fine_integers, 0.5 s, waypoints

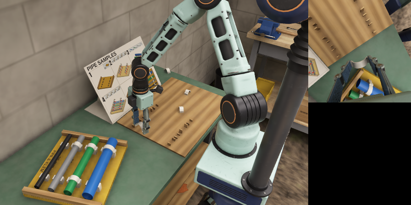R 423 -32 110, 0 0 -100, -92 40 0, 60. Base. Camera -70 749 943, 38 -69 -61, -87 -50 2
42334,-3150,10968,17243,-26222,16,5963,0,0,0

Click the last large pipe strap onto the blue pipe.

43266,16298,10959,22699,-21742,26,5084,2,2,0
